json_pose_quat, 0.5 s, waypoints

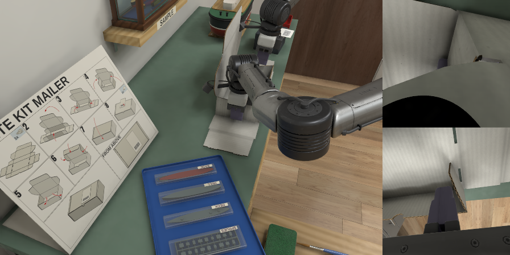R 510 110 899, 7 7 -100, 26 -96 -5, 0. L 477 336 818, 1 0 -100, 27 -96 0, 3. Base. Camera 158 1059 1451, 42 -62 -66, -82 -57 0
{"right": {"position": [0.510, 0.110, 0.899], "rotation": [0.031, -0.990, -0.130, -0.038], "gripper": 0.000}, "left": {"position": [0.477, 0.336, 0.818], "rotation": [0.000, 0.991, 0.136, 0.003], "gripper": 0.003}, "base": [0.000, 0.000, 0.000]}

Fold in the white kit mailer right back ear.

{"right": {"position": [0.562, 0.025, 0.893], "rotation": [0.257, -0.959, -0.105, -0.050]}, "left": {"position": [0.477, 0.335, 0.814], "rotation": [0.001, 0.991, 0.137, 0.001]}}
